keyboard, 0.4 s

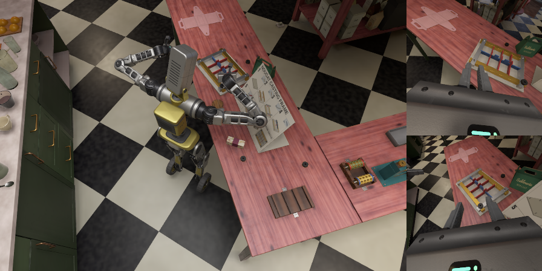R 97 1263 1170, -6 53 85, 100 0 7, 52. L -220 1334 1472, 58 53 62, 73 0 -69, 15. Base. Camera 2547, -3 87 49, 100 3 0

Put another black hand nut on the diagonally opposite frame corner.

R> s1 e1 L> d1 B 29 -3 -13.7
